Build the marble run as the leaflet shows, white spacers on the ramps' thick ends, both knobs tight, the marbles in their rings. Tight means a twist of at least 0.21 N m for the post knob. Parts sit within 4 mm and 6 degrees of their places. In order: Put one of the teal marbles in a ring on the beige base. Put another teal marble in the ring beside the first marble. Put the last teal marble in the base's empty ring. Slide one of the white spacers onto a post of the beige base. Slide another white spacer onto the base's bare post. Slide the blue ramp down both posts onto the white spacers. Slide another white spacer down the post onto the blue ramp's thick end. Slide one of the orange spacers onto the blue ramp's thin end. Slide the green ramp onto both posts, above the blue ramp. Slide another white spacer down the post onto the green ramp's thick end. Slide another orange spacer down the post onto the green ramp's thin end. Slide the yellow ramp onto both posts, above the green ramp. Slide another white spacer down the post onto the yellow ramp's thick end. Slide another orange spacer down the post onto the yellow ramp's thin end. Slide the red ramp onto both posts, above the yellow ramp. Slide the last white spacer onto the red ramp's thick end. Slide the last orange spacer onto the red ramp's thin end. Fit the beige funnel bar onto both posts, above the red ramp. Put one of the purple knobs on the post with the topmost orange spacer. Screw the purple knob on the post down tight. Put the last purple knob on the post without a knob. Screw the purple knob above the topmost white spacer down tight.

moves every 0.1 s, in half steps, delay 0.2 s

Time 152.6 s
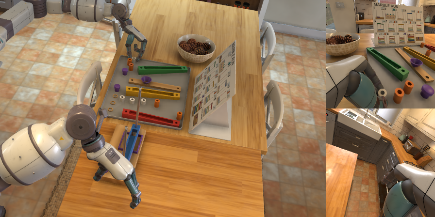C541 R495767456500600500585500447119t521486652i530630654m506630655e378772441 L503832724492582443401500514006t522462653i524425655m509446583e369795768

L499412498t501495499i501504499e504478499
L496410478500498500500t500496499m500499501
L492422444m500500503
L489444412500498500500m500500503
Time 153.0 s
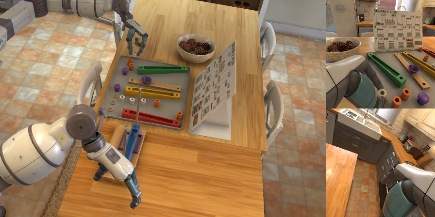C541 R495767456500600500585500447119t521486652i530630654m506630655e379772441 L503818724493582443401500513007t522462654i524424655m509445580e370792768

L488456393500498500500t500495499i500505499
L486464387500498500500t501494498i501506498
L486466385500498500500t501493498i501507498m500499498e515488496
L484466388t501492498i501508498m500499497
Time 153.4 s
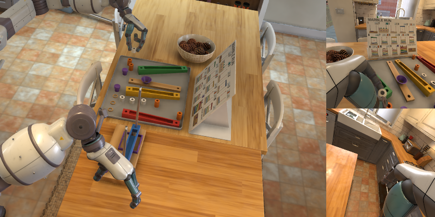C541 R495767456500600500585500447119t521486652i530630654m506630655e378772441 L501807706493582443401500511007t521462654i524424655m509445583e372791767

L484466388498498501500t501491498i501508498
L486466387498496501500m500500498
L486466387
L486464385m500500499e543482482
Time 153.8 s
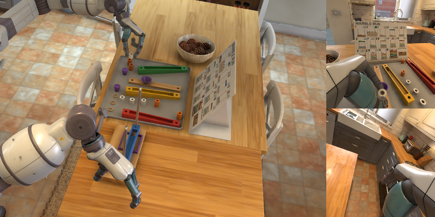C541 R495767456500600500585500447119t521486652i530630654m506630655e379772441 L498800683494582443400500510007t522462653i524425655m509444580e377788765

L486466385500498500500
L486466387
L484468388500498500500
L486466387499496498500e560476464
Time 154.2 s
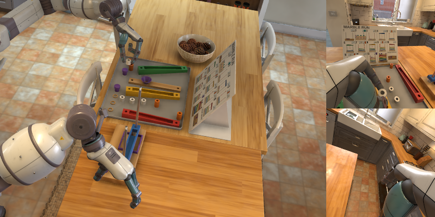C541 R495767456500600500585500447119t521486652i530630654m506630655e379772441 L495793659495582443400500508007t522462653i524425655m509444579e388785761

L486466385e563472459
L484466386e566472454
L484466388498498501500e567470450
L486466387498496501500e569468443
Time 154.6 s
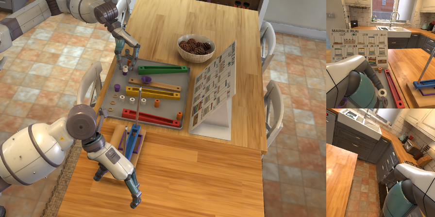C541 R495767456500600500585500447119t521486652i530630654m506630655e379772441 L492786636497582443400500506007t522462653i524425655m509444579e401780752

L486466387e566462439
L484468386500498500500
L484466388
L486466387499496498500t500493498i501507498m500500499e563458422
